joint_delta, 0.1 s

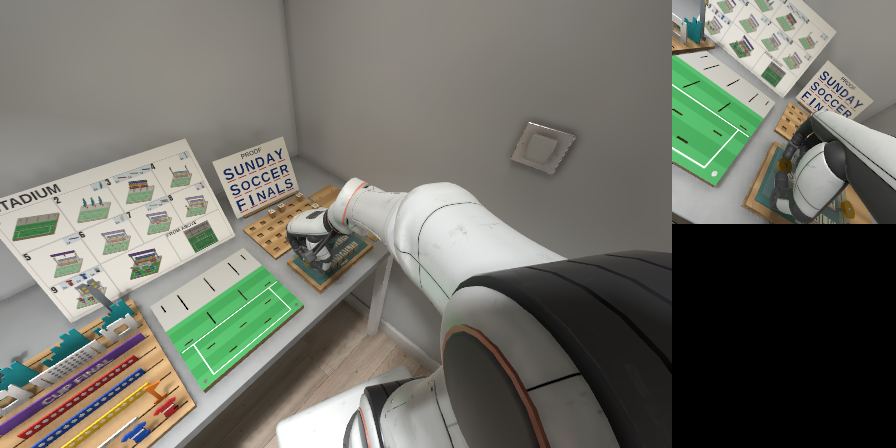R joints 12 -14 140 34 35 -78, 474 8 41, 0 0 -100, 92 40 0, 10, tips 24 44 155, 25 88 157, 9 63 98, -14 59 88, -31 58 80. Torso joints 370. Camera 16 125 637, 66 -27 -70, -38 -92 0

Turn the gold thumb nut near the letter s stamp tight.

R499499500499500502506t499496500i502504500m500500500r500500499l500500500
